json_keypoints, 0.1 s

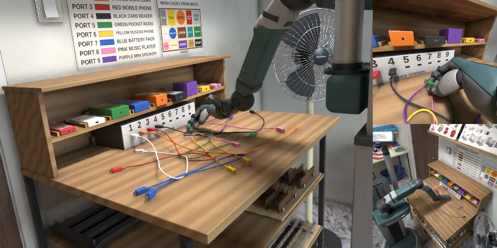R 112 727 799, -39 59 -71, 69 69 20, 5, tips 15 37 125, 25 58 126, 6 57 126. Base. Camera -806 7 1117, 75 61 -25, 61 -79 -8
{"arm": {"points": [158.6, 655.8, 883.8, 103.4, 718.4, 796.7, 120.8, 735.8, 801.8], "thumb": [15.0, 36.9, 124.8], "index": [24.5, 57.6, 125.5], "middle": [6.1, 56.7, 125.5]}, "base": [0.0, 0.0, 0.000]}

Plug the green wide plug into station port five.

{"arm": {"points": [157.3, 646.7, 859.3, 97.6, 728.1, 793.6, 112.6, 740.4, 798.3], "thumb": [15.9, 48.9, 121.1], "index": [23.3, 51.8, 123.6], "middle": [5.7, 50.4, 122.9]}, "base": [-0.1, 0.0, 0.000]}
